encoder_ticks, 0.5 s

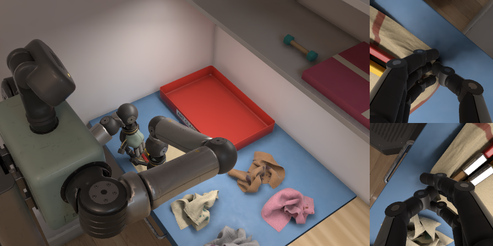R joints 82 5 -112 102 -70 -12 145, 376 26 42, -1 0 -100, 75 67 0, 0, tips 0 0 142, 23 -6 142, 0 15 149, -23 -6 142. L joints -11 -8 7 120 -17 -109 -53, 387 221 24, 1 -2 -100, -49 87 -2, 0, tips 0 9 145, 23 1 145, 0 -6 148, -23 2 145. Torso joints 800. Base. Camera -91 -763 1349, 41 55 -73, 81 -59 1
2977,2103,778,3209,1257,1908,3694,0,0,0,142,23,-6,142,0,15,149,-23,-6,142,1928,1953,2125,3417,1853,806,1444,0,0,9,145,23,1,145,0,-6,148,-23,2,145,800,0,0,2048

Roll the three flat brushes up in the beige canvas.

2988,2108,787,3190,1253,1926,3671,1,0,14,133,23,-6,142,0,-5,141,-23,-6,142,1954,1956,2119,3427,1855,784,1450,0,0,3,142,23,2,145,0,3,145,-23,2,145,800,0,0,2048
